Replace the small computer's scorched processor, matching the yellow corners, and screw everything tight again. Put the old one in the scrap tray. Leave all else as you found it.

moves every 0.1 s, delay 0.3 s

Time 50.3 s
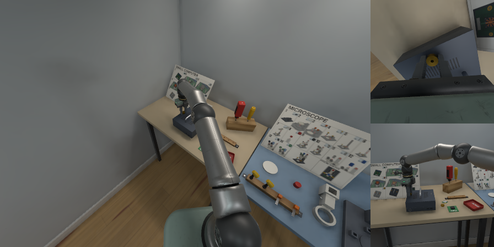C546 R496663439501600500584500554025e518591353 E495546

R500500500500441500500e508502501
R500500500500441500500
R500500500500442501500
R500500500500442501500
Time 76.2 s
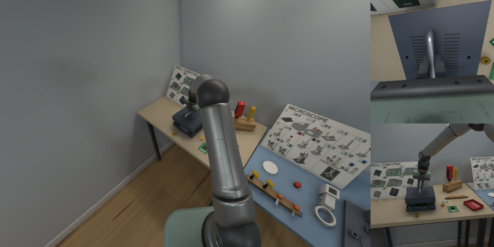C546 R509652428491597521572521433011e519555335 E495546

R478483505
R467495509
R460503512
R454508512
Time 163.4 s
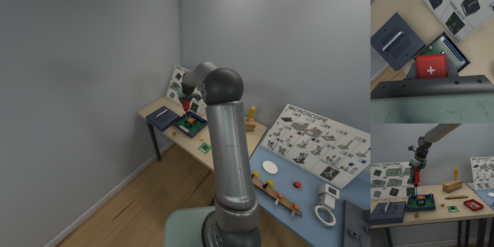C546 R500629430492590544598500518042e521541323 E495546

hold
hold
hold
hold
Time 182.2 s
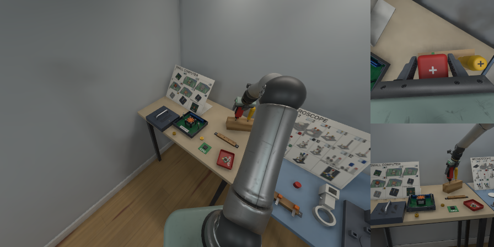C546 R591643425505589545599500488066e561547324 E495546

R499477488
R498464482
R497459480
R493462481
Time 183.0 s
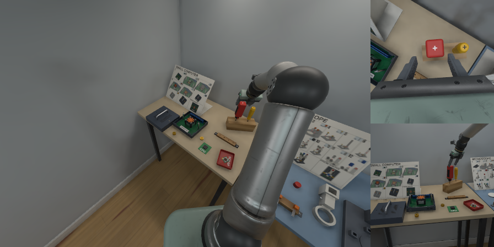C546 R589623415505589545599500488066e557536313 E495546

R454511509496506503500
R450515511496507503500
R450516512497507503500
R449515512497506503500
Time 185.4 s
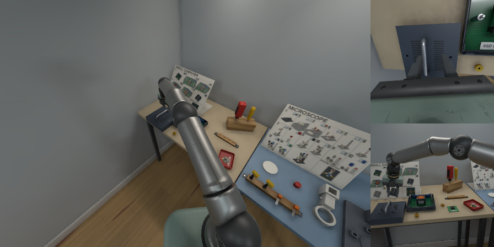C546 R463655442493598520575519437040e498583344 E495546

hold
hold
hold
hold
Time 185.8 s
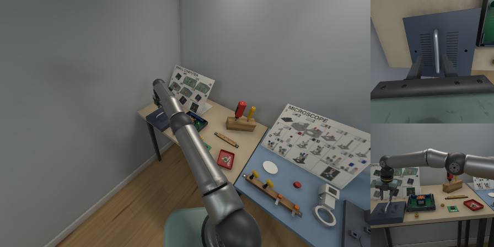C546 R455657443491597521572521434040e495599347 E495546

R500508500
R501517499
R501523499
R500523500
R500520500
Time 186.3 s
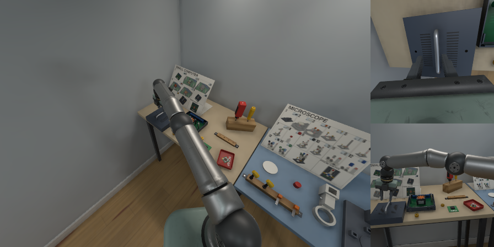C546 R455658444491597521572521434040e495599348 E495546

R500513501
R500506500
hold
hold
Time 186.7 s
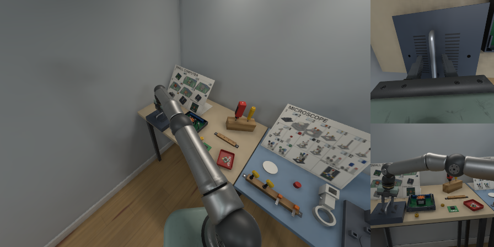C546 R455668443491597521572521434040e495601347 E495546

R500500500
hold
R500500500500500500460
hold
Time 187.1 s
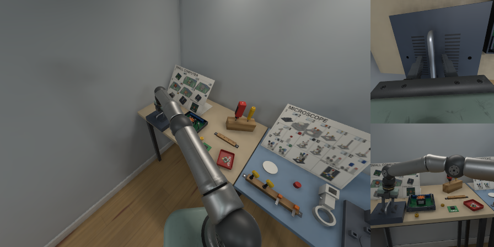C546 R455670443491597521572521434040e495602348 E495546

hold
hold
hold
hold
R500489500
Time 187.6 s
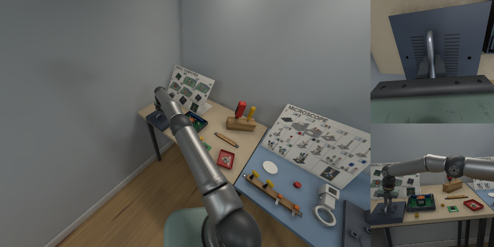C546 R455670443491597521572521434011e495602348 E495546

R500476500
R500460500
R501453499
R506454499
R513461497
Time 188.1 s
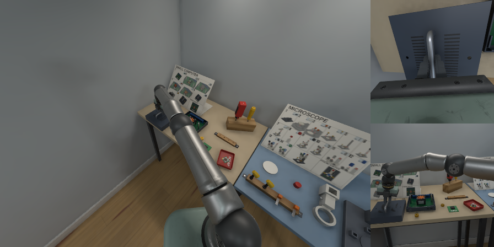C546 R455667443491597521572521434011e495600347 E495546

R523472494
R531481491
R540489488
R547494486
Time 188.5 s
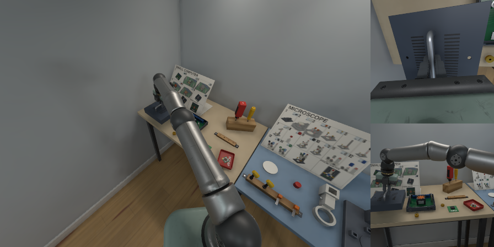C546 R457649443491597521572521434011e497589346 E495546

R550497486
R550497486499501500500
R549497486
R549497486
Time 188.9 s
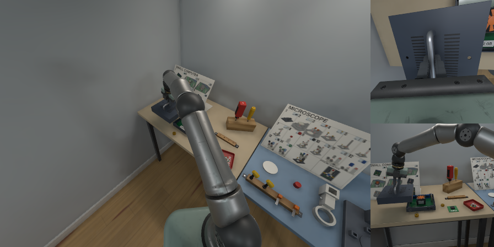C546 R475642438491597522572522435011e505567339 E495546

R544498487
R537500489
R526505492
R516513496500501500500
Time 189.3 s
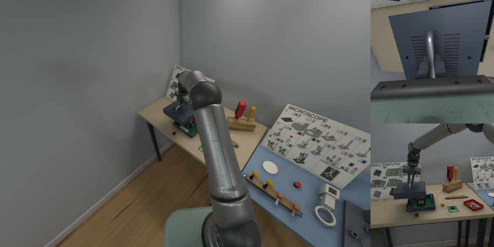C546 R497641432491597521572521434011e515555334 E495546

R507523498
R502530499
R500527500
R500517500
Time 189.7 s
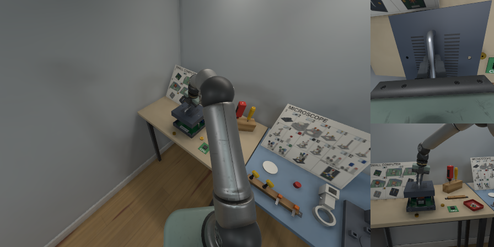C546 R509644428491597521572521433011e521551333 E495546

R501507499
hold
R500499500
hold
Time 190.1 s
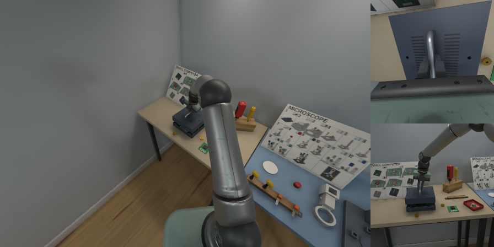C546 R509655428491597521571521433011e521556336 E495546

R500499499
R500502499
R500505499501500499500
R500507500
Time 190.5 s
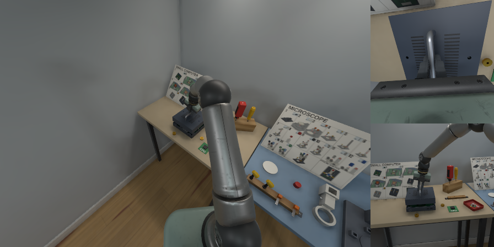C546 R509656428491597521571521433011e521556336 E495546

R500507500500500500500
R500506500
R500505500
R500504499
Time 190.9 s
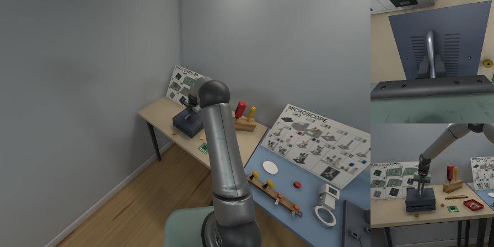C546 R510659428492597522572521433011e520556337 E495546

hold
hold
R500501500500500500529
hold
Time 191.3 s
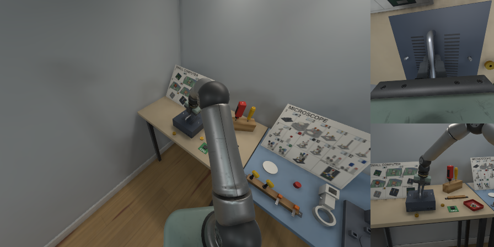C546 R510661428491597522571521433011e520558338 E495546

hold
hold
hold
hold
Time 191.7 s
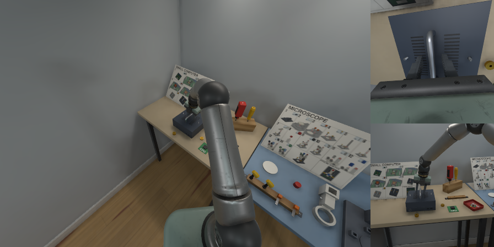C546 R509662428491597521571521433040e520558338 E495546

R500488499
R499476496500499500497
R497474489500498500500
R494480480499496499500
R490490468498491499500
R486499460497485499500
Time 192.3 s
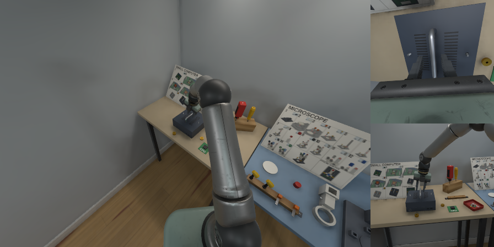C546 R509655426491597522572521434037e520555336 E495546

R481506462496480498500
R474509469495476496500
R466510479494465494500
R463509488494455493500
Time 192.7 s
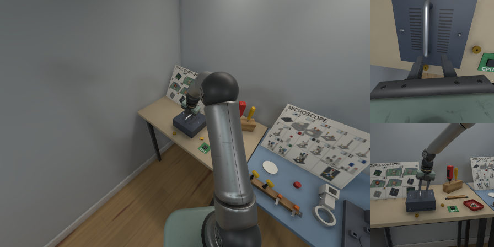C546 R504652412490598517583518447037e521546328 E495546

R466511495495452491500
R471514499497456491500
R476521500498472495500
R482527501499488498500
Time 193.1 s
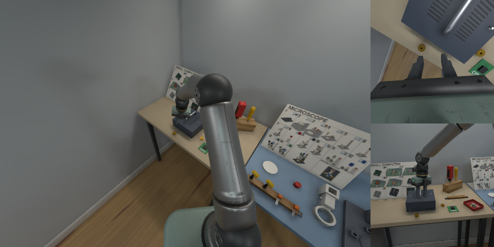C546 R489656404493600504600507500037e518548328 E495546

R490525500
R496520500
R500511500
hold
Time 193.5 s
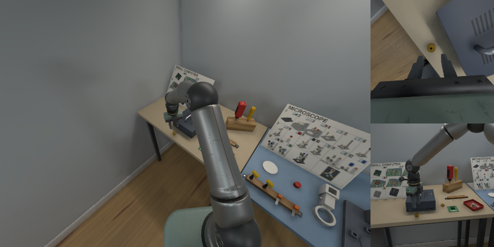C546 R480666404500600500593500536037e511557335 E495546

hold
hold
hold
R500508500
R500517501
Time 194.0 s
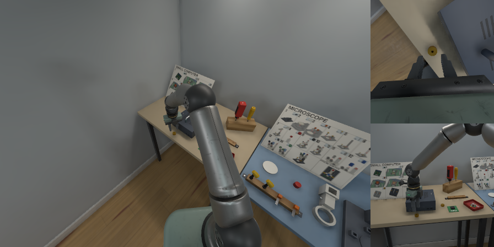C546 R480669404500600500593500536037e510559336 E495546

R500523501
R500523500
R500519500
R500513500
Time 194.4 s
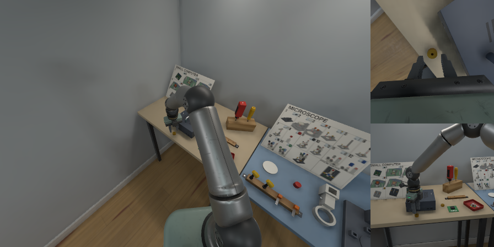C546 R480674404500600500594500535037e510561337 E495546

R500506500
hold
R500500500
hold
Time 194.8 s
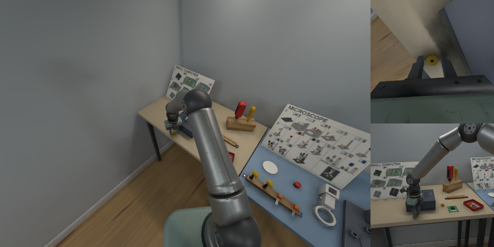C546 R480682404500600500593500536037e509566340 E495546

R500500500500500500463
hold
hold
hold
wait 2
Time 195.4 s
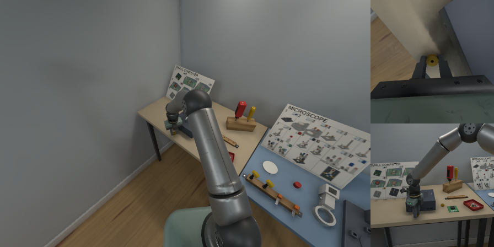C546 R480682404500600500593500536025e509566340 E495546

R500489500
R500476501
R502464505
R505459509500497500500
R506465512500484500500
R506477513500469500500
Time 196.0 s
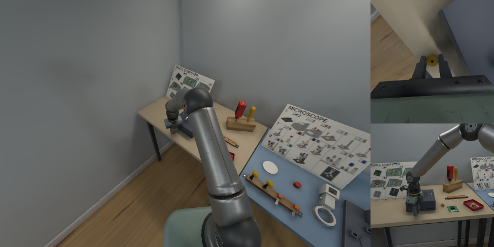C546 R480677405500600500593500535025e509563339 E495546

R506485513500458500500
R507487514500453500500
R508487516500452500500
R509487519500452500500
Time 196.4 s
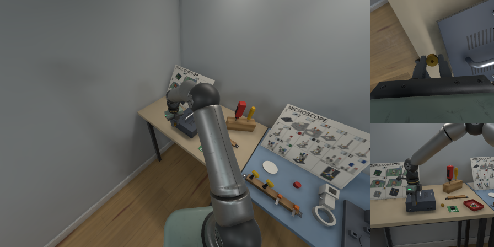C546 R482662409500600500582500557025e514559337 E495546

R510486520500452500500
R510486521501451500500
R510487521501451500500
R509487521500451500500
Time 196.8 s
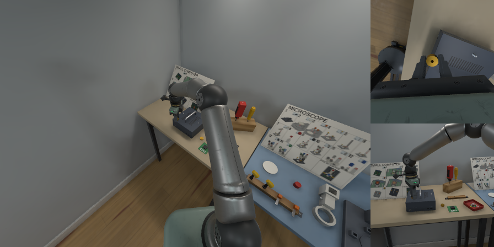C546 R486656416500600500523500597025e521563341 E495546

R509487521500451500500
R509487520500452500500
R509489518501452500500
R507493515501453500500
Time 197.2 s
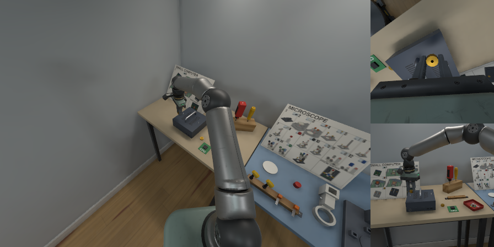C546 R490650426500600500450500587025e526570346 E495546

R505496511500459500500
R503499508500468500500
R504506509500482500500
R505513510
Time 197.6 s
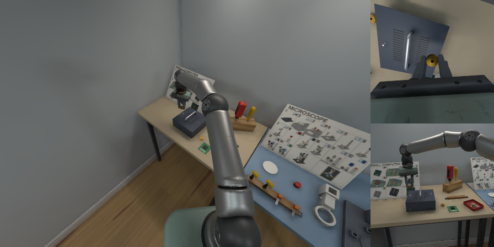C546 R494646433500600500408500539025e527578350 E495546

R503517507
R501516503
R500509501
hold
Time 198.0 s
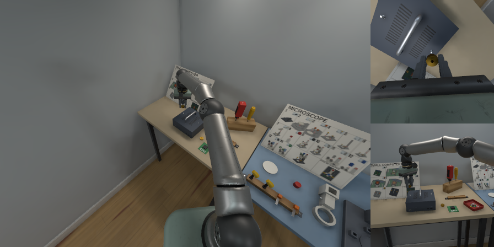C546 R496648438500600500400500501025e525585352 E495546

hold
hold
hold
R501510501
R501520502
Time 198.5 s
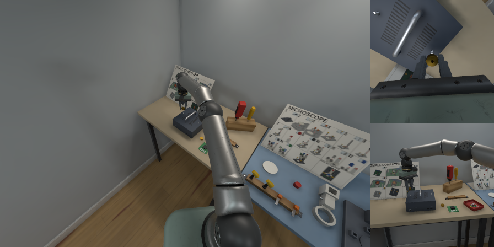C546 R496652438500600500400500502025e525588353 E495546

R500520502
R500513501
R500508501
R500507501
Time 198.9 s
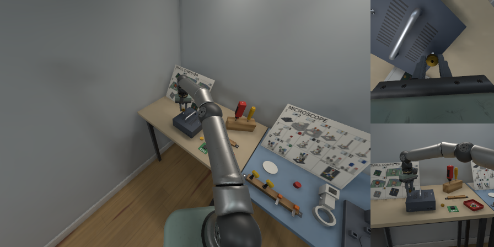C546 R496658439500600500400500502025e525590353 E495546

R500506500
R500506499
hold
hold
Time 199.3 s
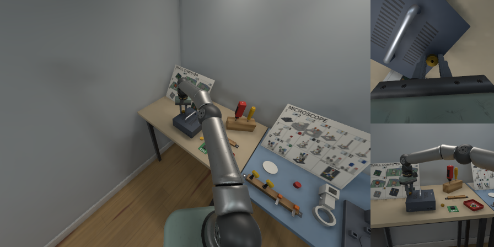C546 R496661439500600500400500502025e525593354 E495546

R500501500500515501500
R500500500500531500500
R500500500500544500500
R500500500500554500500
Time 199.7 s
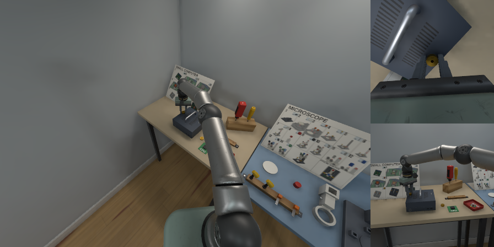C546 R496662439500600500400500505025e525593354 E495546

R500500500500558500500
R500500500500558500500
R500500500500558500500
R500500500500558500500
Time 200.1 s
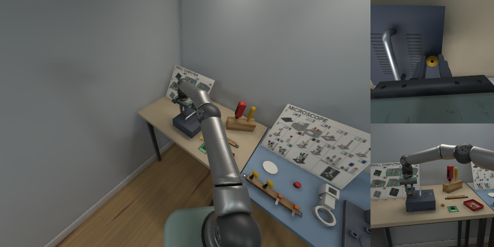C546 R496662439500600500428500569025e524592354 E495546

R500500500500558500500
R501500500500558500500
R501500500499558500500
R501500500499558500500e498503500
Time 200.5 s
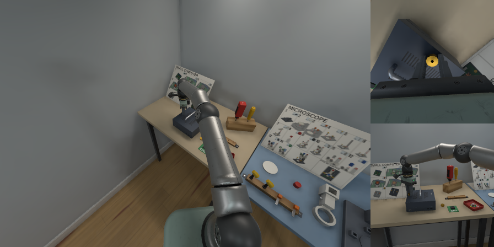C546 R496662439500600501508499600025e522590353 E495546

R501500500500558500500
R501500500500559500500
R501500500500559500500
R501500500500558500500
